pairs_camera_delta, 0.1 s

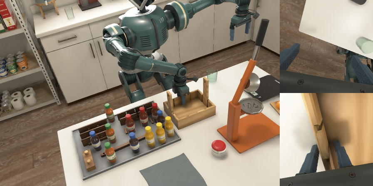R 236 44 1435, 15 78 61, 36 53 -77, 34. L 583 -341 1482, 15 78 61, -85 41 -32, 110. Base. Camera 1720, -15 -78 -61

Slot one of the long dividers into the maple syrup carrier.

R: position x=+0 y=-2 z=-2 | L: position x=+0 y=+0 z=+0 | base forward=+0 left=+0 turn_left=+0.0
